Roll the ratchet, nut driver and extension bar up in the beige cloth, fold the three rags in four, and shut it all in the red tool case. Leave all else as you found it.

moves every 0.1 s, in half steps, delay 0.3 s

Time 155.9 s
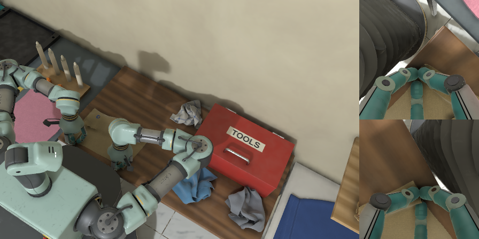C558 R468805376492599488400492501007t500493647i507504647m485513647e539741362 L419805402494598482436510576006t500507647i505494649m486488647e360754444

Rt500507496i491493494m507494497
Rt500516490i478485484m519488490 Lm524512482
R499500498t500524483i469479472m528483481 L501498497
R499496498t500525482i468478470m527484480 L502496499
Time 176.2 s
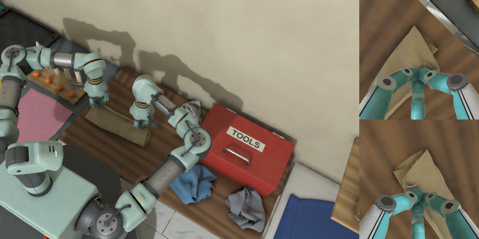C558 R488787413495599491400494492000t500497646i497507646m487504645e536731365 L441788438496599490436505577000t500507645i505498647m495495646e373736446

R504508507 L504510507
R506512510 L506514510
R507514512 L507516512
R508516514 L507520512
R508516514 L505520513
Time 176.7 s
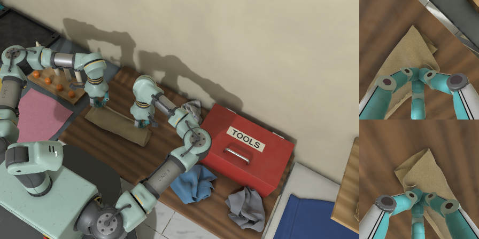C558 R489789414495599491400494493000t500497646i497507646m487504645e536733365 L441790439496599490436505577000t500507645i505498647m495495646e374737446

R508518514 L504520511
R507518512 L506520510
R509518511 L505520509
R508516509 L505522509
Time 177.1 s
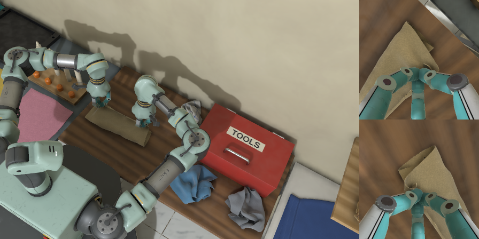C558 R490792417495599491400494492000t500497646i497507646m487504645e535735366 L443793441496599490436505577000t500507645i505498647m495495647e375739446

R507516508 L503522505
R505516509 L505522504
R504516507 L505520504
R504514507 L503518505
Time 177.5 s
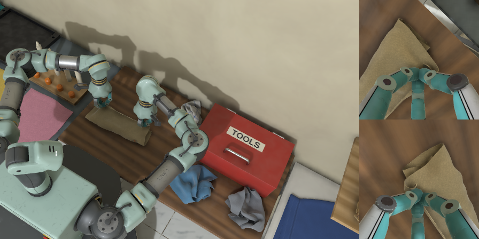C558 R491796419495599491400494492000t500497646i497507646m487504645e535738367 L443798443496599490436505577000t500507645i505498647m495495647e375741446

R502510503 L502514503
R501506502 L500508500
hold
hold
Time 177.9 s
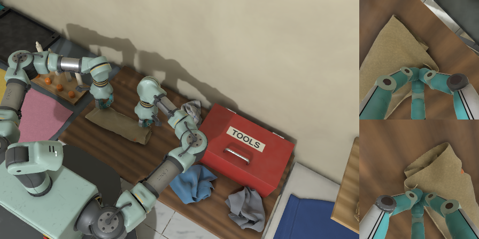C558 R492799421495599491400494493000t500497646i497507646m487504645e534741368 L444801444496599490436505577000t500507645i505498647m495495646e376743446

hold
Rt500524484i475478474m527487481 Lt500479486m528518475
Rt500515489i484483482m520491487 Lt500486490i479512482m519513483
Rt500496497i503495495m506499497 Lt500502498i498501495m502503495
Rt500487500i518504500m496505501 Lt500513501i511493499m488495500
Rt500483501i519505502m494507503 Lt500514502i513492501m486494501
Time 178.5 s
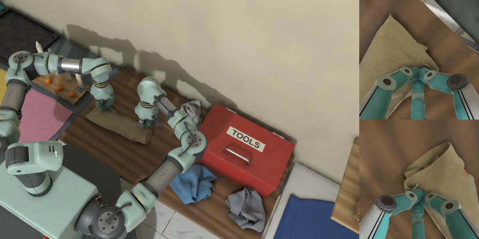C558 R492799421495599491400494492000t500497646i497507646m487504645e534741368 L444802445496599490436505577000t500507645i505498647m495495646e376744446

Rt500486502m493507503 Lt500512502i511493502m487494502
Rt500493500i508502501 Lt500504501i506496501m494497501
Rt500498500m499501500
Lt500499500
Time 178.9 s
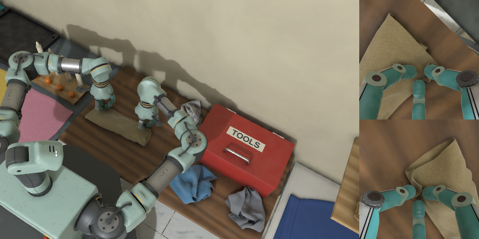C558 R492799421495599491400494492022t500480647i515510647m483510646e534741368 L444802445496599490436505577023t500521647i516491647m483490646e376744446

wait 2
R502492499 L500492500
R503486501 L501486502
R505474501 L500472504
R507464500500498500500 L500462507
R515456498502496499500 L494452510500504500500
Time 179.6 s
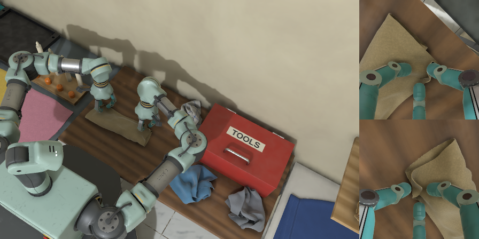C558 R492799421495599491400494492026t500478647i518510646m482511647e534740368 L444802445496599490436505577026t500521647i518490647m481490647e376743446

R520450495502492499500 L491450512502506499500
R527452486504484500500 L482450513503512498500
R532454479506478499500 L477454512505518497500
R537460471506472499500e528494469 L470458513505524497500
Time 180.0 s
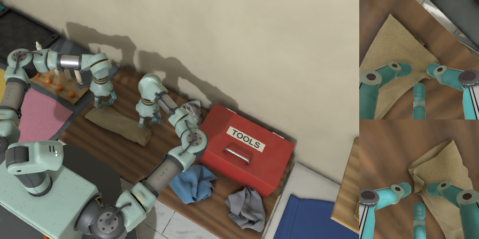C558 R494793422495600491401494491026t500478647i518510646m482511647e535736367 L444796447496599491437505577026t500521647i518490647m481490647e376738446

R539464468508468498500e530502468 L466462513507526496500
R542464466508464498500 L463464512507528496500
R542466466507464496500 L463466512507528496500
R539468468507468496500 L467468510508526498500
